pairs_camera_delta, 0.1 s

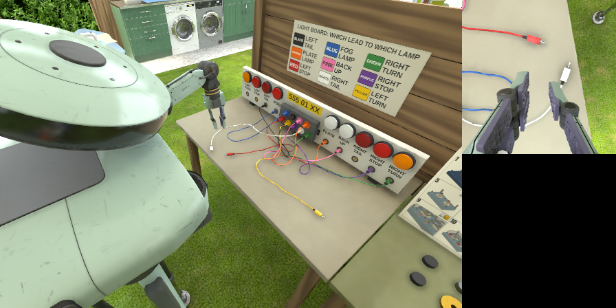R -56 -138 1030, 15 81 56, -92 32 -22, 24. Base. Camera 1559, -1 -73 -68

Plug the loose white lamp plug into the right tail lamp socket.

position x=-37 y=+29 z=+20 rotation rx=+0.1 ry=+9.0 rz=+8.0 | base forward=+0 left=+0 turn_left=+0.0
